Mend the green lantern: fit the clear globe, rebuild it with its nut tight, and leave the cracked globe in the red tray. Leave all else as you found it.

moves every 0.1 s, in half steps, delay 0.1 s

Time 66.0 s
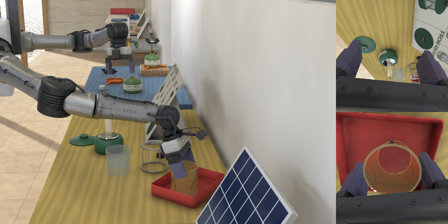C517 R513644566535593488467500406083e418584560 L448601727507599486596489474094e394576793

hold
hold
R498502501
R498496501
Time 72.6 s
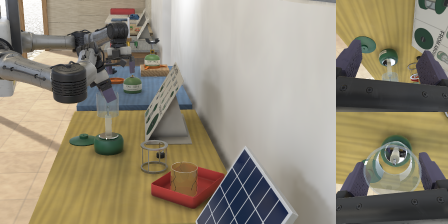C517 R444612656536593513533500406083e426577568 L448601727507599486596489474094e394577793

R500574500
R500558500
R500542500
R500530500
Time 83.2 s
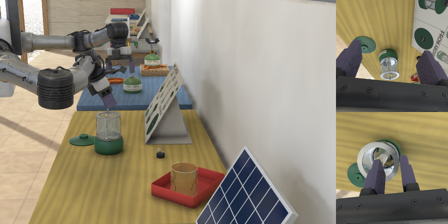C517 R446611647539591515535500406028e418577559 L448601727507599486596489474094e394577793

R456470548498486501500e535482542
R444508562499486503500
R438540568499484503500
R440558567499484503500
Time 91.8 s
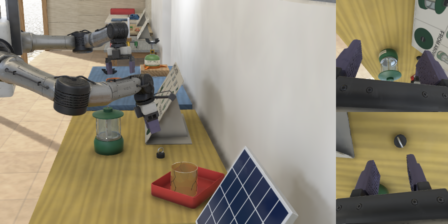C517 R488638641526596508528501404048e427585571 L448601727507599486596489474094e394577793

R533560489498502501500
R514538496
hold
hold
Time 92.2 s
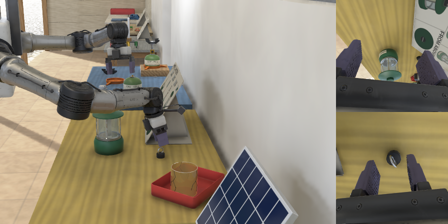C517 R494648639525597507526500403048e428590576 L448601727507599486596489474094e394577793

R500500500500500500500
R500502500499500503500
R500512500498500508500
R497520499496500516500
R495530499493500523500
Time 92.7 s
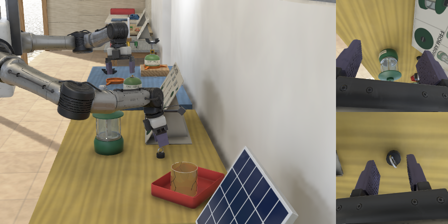C517 R494648639522597507526500404048e429590577 L448601727507599486596489474094e394577793

R495534499492500526500
R496538500492500526500
R496540500494500520500
R497538499496500512500
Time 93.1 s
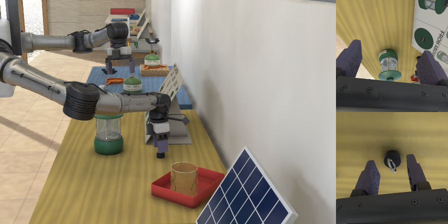C517 R493655639505600502526500404048e432593584 L448601727507599486596489474094e394577793

R499530498
R499518498
hold
hold
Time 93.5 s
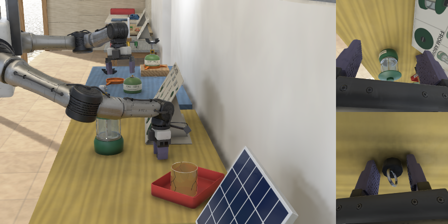C517 R493662639499600500526500404048e432596587 L448601727507599486596489474094e394577793

R500498500502500499469
hold
R500500500500500500500
hold
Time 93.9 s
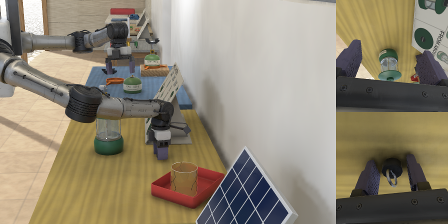C517 R493662638500600500526500404046e432596587 L448601727507599486596489474094e394577793

hold
hold
R500496500
R500472500500496500500
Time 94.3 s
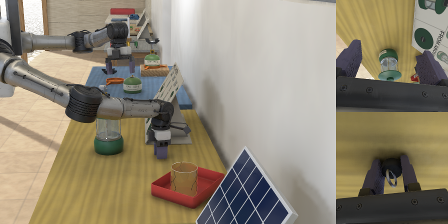C517 R493662639500600500526500404030e432596587 L448601727507599486596489474094e394577793

R498444501500488500500
R490418503500476500500
R478406506500468500500e500452472
R461404512500464500500e497448469
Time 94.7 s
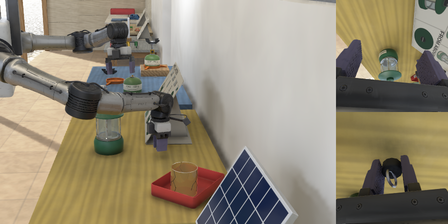C517 R492651639500600500535500406030e432592584 L448601727507599486596489474094e394577793

R447410516501462502500e492460467
R434420522499462503500e493466474
R426430524499462503500
R420438525498462501500
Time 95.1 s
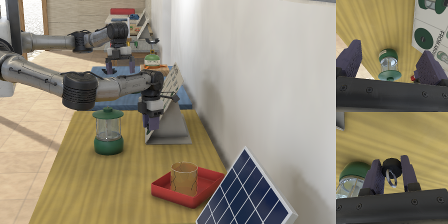C517 R482633642500600500558500419030e431582578 L448601727507599486596489474094e394577793

R413442527500462500500
R412446528501462502500
R410448529501462502500
R410450529499462503500
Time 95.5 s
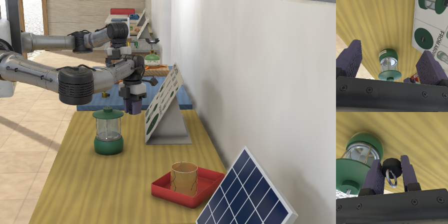C517 R464620648501600500578500438030e429578574 L448601727507599486596489474094e394577793

R412450528499464503500
R424456525501468502500
R440466520501474502500
R465480512500484500500
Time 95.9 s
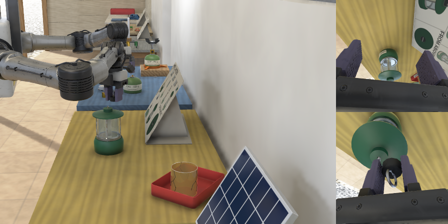C517 R447610653500600500592500460030e430574574 L448601727507599486596489474094e394577793

hold
hold
hold
hold
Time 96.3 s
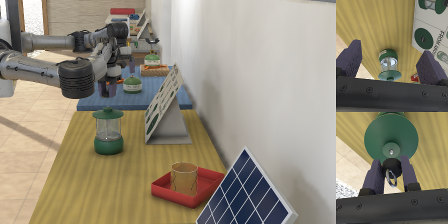C517 R442607655500600500594500466030e430573575 L448601727507599486596489474094e394577793

hold
R499500503
hold
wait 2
R500520500
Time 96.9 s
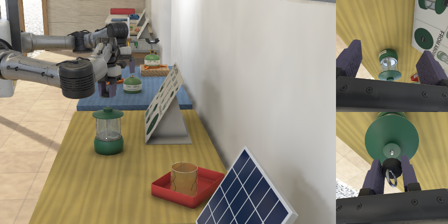C517 R442607655500600500594500466030e431573575 L448601727507599486596489474094e394577793

R500540500
R499544498
R499534498e496512498
R500526500e498504497
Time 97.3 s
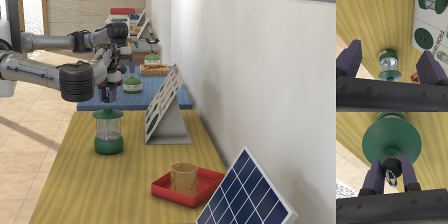C517 R442614655500600500594500466030e430576575 L448601727507599486596489474094e394577793

R501520502
R500512500
hold
R501502502500500500500
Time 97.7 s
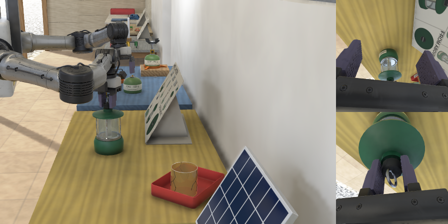C517 R442618655500600500594500466030e430577574 L448601727507599486596489474094e394577793

hold
R501502502500508500500
R501502502500546500500
R501502502500588500500
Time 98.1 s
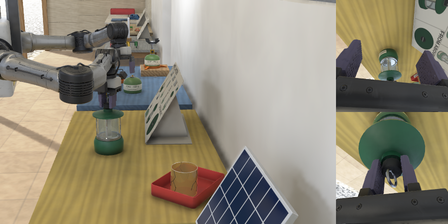C517 R442618655500600500592500461030e430577574 L448601727507599486596489474094e394577793

R501502502500610500500
R501502502500614500500
R501502502500614500500
R501502502500614500500e501498502
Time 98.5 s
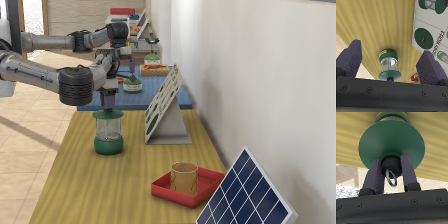C517 R442618655500600500539500408030e430579574 L448601727507599486596489474094e394577793

R501502502500614500500
R501502502500614500500
R501502502500616500500
R501502502500616500500
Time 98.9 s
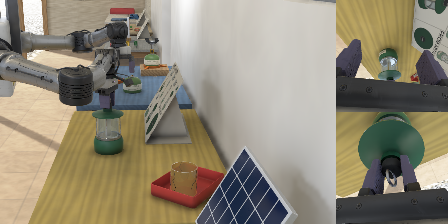C517 R442618655500600500460500408030e430579574 L448601727507599486596489474094e394577793

R501502502500614500500
R501502502500614500500
R501502502501616502500e500500500
R501502502501616502500
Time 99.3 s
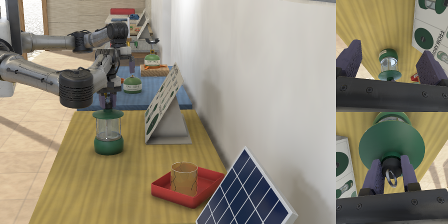C517 R442618655500600500406500467030e430581575 L448601727507599486596489474094e394577793

R501502502500614500500
R501502502500614500500
R501502502500616500500
R501502502500616500500
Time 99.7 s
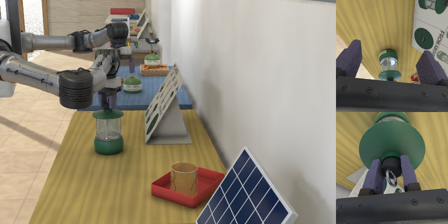C517 R442618655500600500412500547030e430581575 L448601727507599486596489474094e394577793

R500502500500614500500e499502498
R501502502500614500500
R501502502501614502500
R501502502500616500500
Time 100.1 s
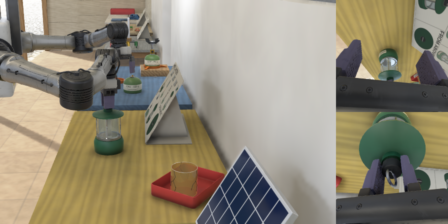C517 R442618655500600500474500597030e429582575 L448601727507599486596489474094e394577793

R501502502500616500500
R501502502500614500500e500502500
R501502502500614500500
R501502502500614500500
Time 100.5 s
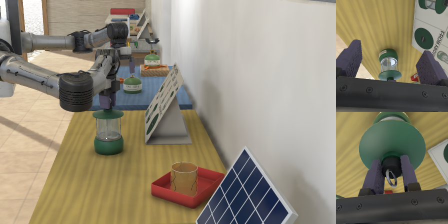C517 R442618655500600500553500585030e429583575 L448601727507599486596489474094e394577793

R501502502500614500500
R501502502500606500500
R501502502500570500500
hold
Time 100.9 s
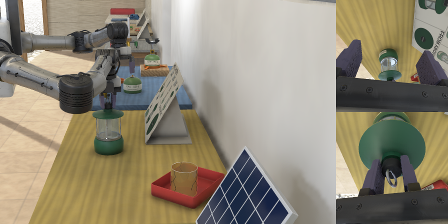C517 R442618655500600500597500524030e429585575 L448601727507599486596489474094e394577793

hold
hold
R501502502500500500510
hold
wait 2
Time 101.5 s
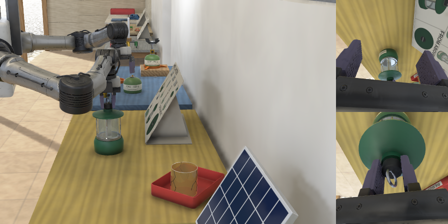C517 R442618655500600500598500519032e429585575 L448601727507599486596489474094e394577793

hold
hold
R500500500500476500500
R500500500500432500500e501490497
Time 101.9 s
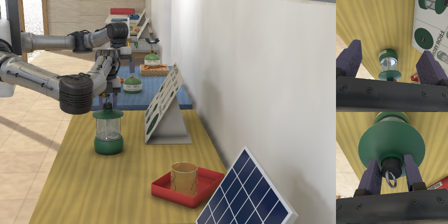C517 R442618655500600500598500519040e429585575 L448601727507599486596489474094e394577793

R500500500500400500500
R500498500500388500500
R500500500500386500500
R500500500500386500500
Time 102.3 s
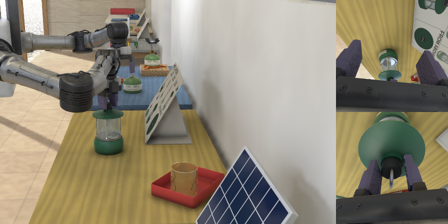C517 R442618655500600500561500579040e429584575 L448601727507599486596489474094e394577793

R500500500500386500500
R500500500501386502500e501490497
R500500500501388502500
R500498500500388500500
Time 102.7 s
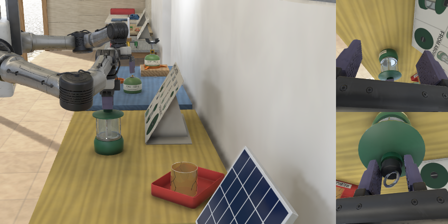C517 R442618655499600500483500599040e429583575 L448601727507599486596489474094e394577793

R500500500500386500500
R500500500500386500500
R500500500500386500500
R500498500500386500500e501490497
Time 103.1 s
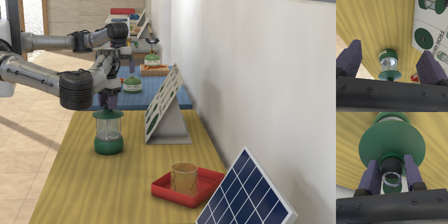C517 R442618655500600500417500555040e430582575 L448601727507599486596489474094e394577793

R500500500500386500500
R500500500502388499500
R500500500500388500500
R500500500500386500500
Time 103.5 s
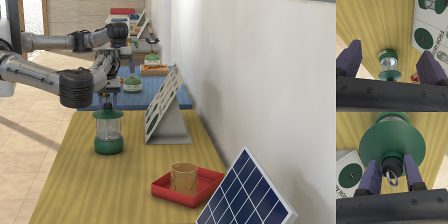C517 R442618655500600500403500477040e430581575 L448601727507599486596489474094e394577793

R500500500500386500500e501488497
R500500500500386500500
R500498500500386500500
R500500500500386500500
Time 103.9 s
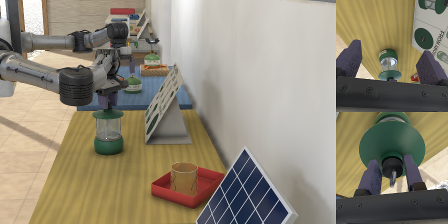C517 R442618655500600500452500413040e430579575 L448601727507599486596489474094e394577793

R500500500500388500500
R500500500500388500500
R500500500501386502500
R500500500501386502500
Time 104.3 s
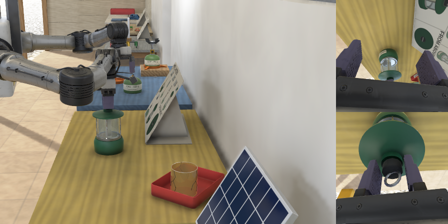C517 R442618655500600500531500405040e430579575 L448601727507599486596489474094e394577793

R500500500502386499500e500492500
R500500500502386499500
R500498500500412500500
R500498500500456500500
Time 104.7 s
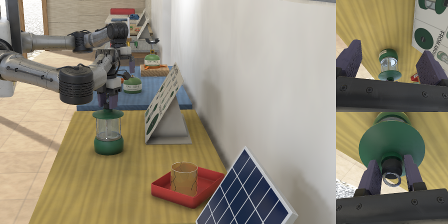C517 R442618655500600500590500457040e430578574 L448601727507599486596489474094e394577793

R500500500500488500500
hold
hold
R500500500500500500477
hold
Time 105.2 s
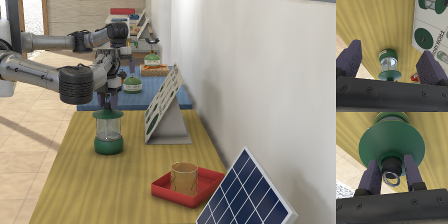C517 R442618655500600500594500467040e430578574 L448601727507599486596489474094e394577793

hold
hold
hold
hold
R500500500500526500500
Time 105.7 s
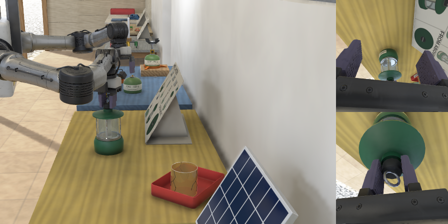C517 R442618655500600500595500467031e430578574 L448601727507599486596489474094e394577793

R500500500500568500500
R500500500500600500500
R500500500500612500500e500498500
R500502500500614500500
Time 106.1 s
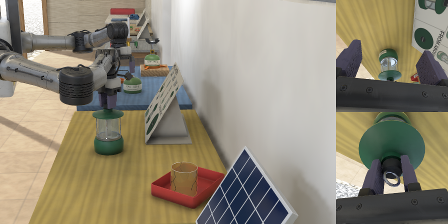C517 R442618655500600500573500432031e430579574 L448601727507599486596489474094e394577793

R500502500500614500500
R500502500500614500500
R500502500500614500500
R501502502498614501500
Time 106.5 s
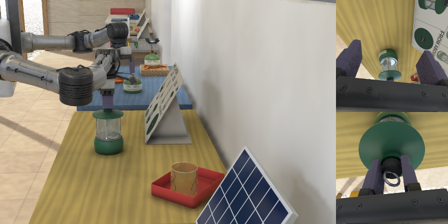C517 R442618655500600500500500400031e430579574 L448601727507599486596489474094e394577793

R501502502498614501500e502500503
R499502503500614500500
R498502501500614500500
R501502502500614500500
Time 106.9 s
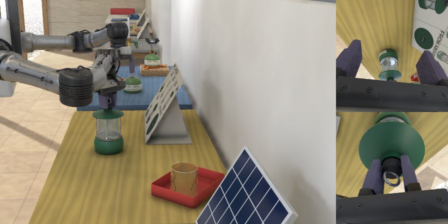C517 R442618655500600500426500432031e430580574 L448601727507599486596489474094e394577793

R501502502500614500500
R501502502500612500500
R501502502500614500500e500502500
R501502502500614500500
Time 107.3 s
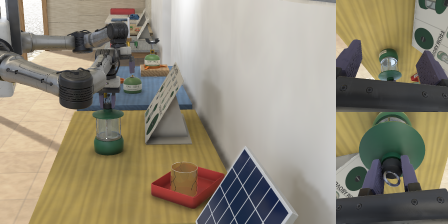C517 R442618655500600500400500508031e429581575 L448601727507599486596489474094e394577793

R501502502500614500500
R501502502500614500500
R502502503500614500500e501502502
R501502502500614500500
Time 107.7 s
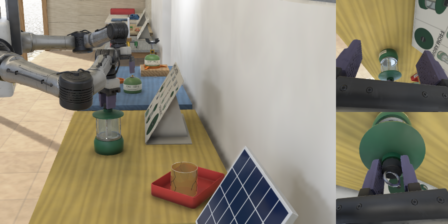C517 R442618655500600500438500578031e429582575 L448601727507599486596489474094e394577793

R501502502500614500500
R503502501500614500500
R503502501500614500500
R503502501500614500500e500502500
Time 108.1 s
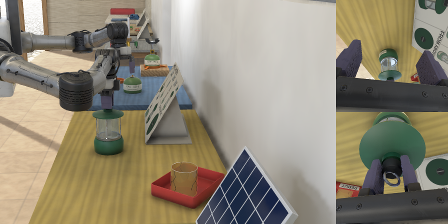C517 R442618655500600500515500599031e429583575 L448601727507599486596489474094e394577793

R503502501500614500500
R503502501500614500500
R503502501500614500500
R502502499500590500500
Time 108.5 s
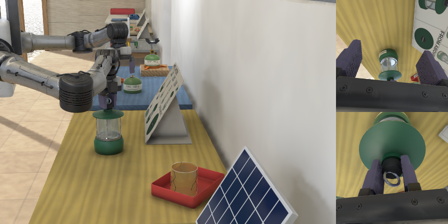C517 R442618655500600500583500556031e429584575 L448601727507599486596489474094e394577793

R502502499500546500500
hold
hold
R502502499500500500510
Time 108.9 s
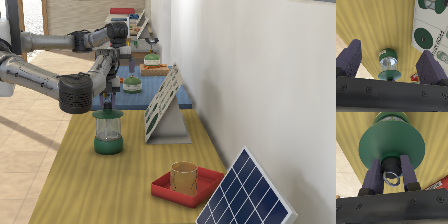C517 R442618655500600500598500519031e429585575 L448601727507599486596489474094e394577793

R502502499500500500509
hold
hold
R500500500
hold
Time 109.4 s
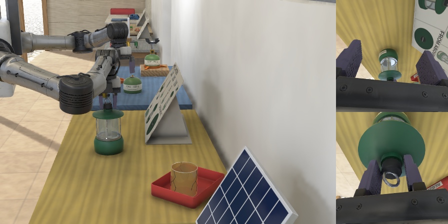C517 R442618655500600500598500518040e429585575 L448601727507599486596489474094e394577793

R500500500500492500500
R500500500500454500500
R500500500500412500500e501490497
R500500500500392500500
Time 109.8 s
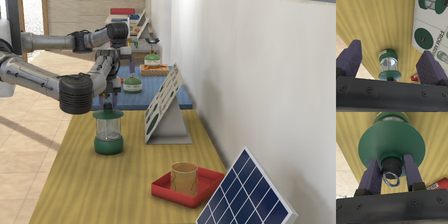C517 R442618655500600500595500531040e429585575 L448601727507599486596489474094e394577793

R500500500500388500500
R500500500500386500500
R500498500500384500500
R500500500500386500500
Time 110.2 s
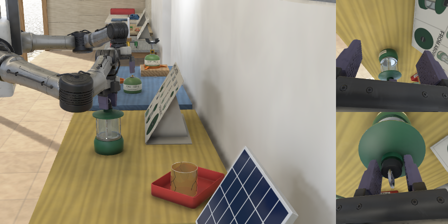C517 R442618655500600500544500590040e429584575 L448601727507599486596489474094e394577793

R500500500500388500500e501490497
R500500500500386500500
R500498500500386500500
R500500500500386500500
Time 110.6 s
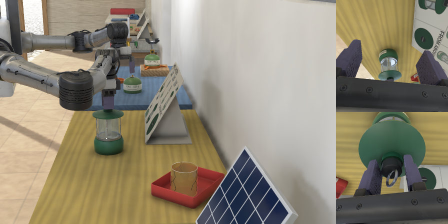C517 R442618655500600500464500593040e429582575 L448601727507599486596489474094e394577793

R500500500500388500500
R500500500500388500500
R500500500500386500500e501490497
R500500500500386500500
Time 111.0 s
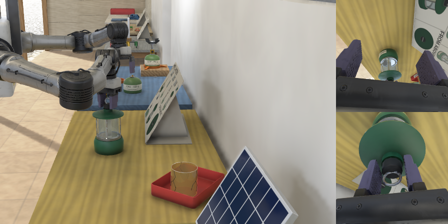C517 R442618655500600500407500537040e429582575 L448601727507599486596489474094e394577793

R500500500500388500500
R500500500500388500500
R500500500500386500500
R500500500500386500500
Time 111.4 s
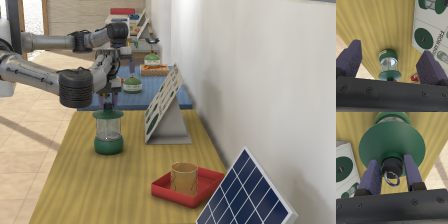C517 R442618655500600500410500457040e430580574 L448601727507599486596489474094e394577793

R500500500500386500500e501490497
R500500500500386500500
R500498500500386500500
R500500500500386500500
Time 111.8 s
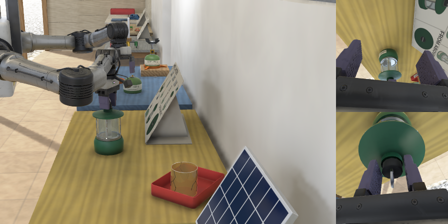C517 R442618655500600500470500405040e430579574 L448601727507599486596489474094e394577793

R500500500502388499500
R500500500502388499500
R500500500500388500500e501494502
R500500500500386500500
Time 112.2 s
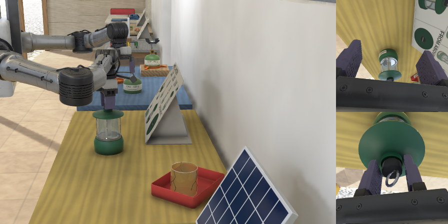C517 R442618655500600500549500413040e430579574 L448601727507599486596489474094e394577793

R500500500500392500500
R500500500500430500500
hold
hold
